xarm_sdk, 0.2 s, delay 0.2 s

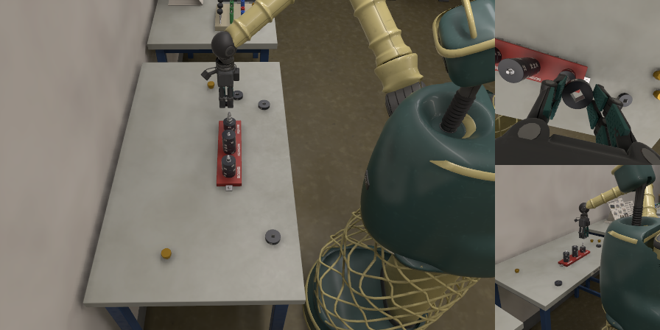R 675 -369 155, 0 -1 -100, 10 -100 1, 48. Base. Camera 509 769 1153, 5 -64 -77, -100 -8 1
arm.set_servo_cartesian([674.7, -369.1, 154.6, 179.5, -0.2, 5.7])
arm.set_gripper_position(365)
base.move(0.0, 0.0, 0.0)

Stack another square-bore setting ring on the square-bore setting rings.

arm.set_servo_cartesian([663.9, -342.5, 141.0, 179.9, 0.0, 5.7])
arm.set_gripper_position(291)
